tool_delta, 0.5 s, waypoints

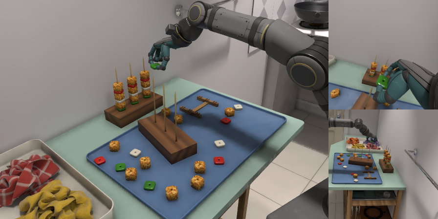R -47 355 841, -40 88 -24, -52 0 86, 14, tips 14 20 91, 14 56 92, 6 38 55. Base. Camera 578, -2 51 86, 100 5 0

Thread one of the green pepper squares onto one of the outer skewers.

R510490514499500501486t500503499i501493498m500500498 B500500500
